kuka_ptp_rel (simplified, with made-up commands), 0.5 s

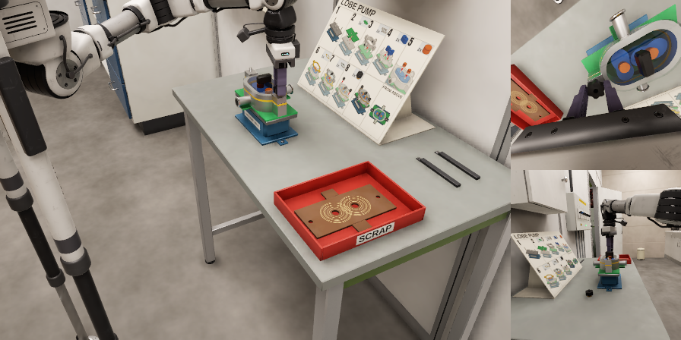R joints -19 96 79 99 82 100 134, 676 -262 155, 0 0 -100, 59 81 0, 30. Torso joints 607. Camera -76 -941 633, 56 58 -58, 70 -71 -3

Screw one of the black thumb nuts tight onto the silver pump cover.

PTP_REL {A1 0.02, A2 -0.20, A3 -0.11, A4 0.05, A5 0.17, A6 0.20, A7 8.06}
GRIP(39.6)
